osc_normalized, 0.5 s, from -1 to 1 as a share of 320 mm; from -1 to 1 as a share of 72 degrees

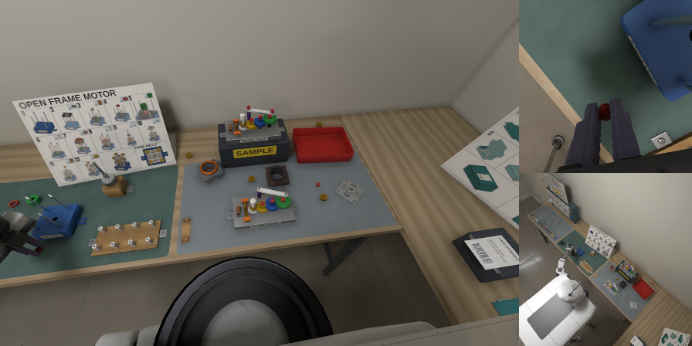R 536 570 60, 1 0 -100, 94 -35 1, 12. Base. Head -9 52. Camera 244 -11 663, 61 -9 -79, -15 -99 0

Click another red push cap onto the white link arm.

[0.064, -0.398, 0.069, 0.001, 0.005, 0.034, 1.00, 0.000, 0.000, 0.000, 0.000, 0.000]
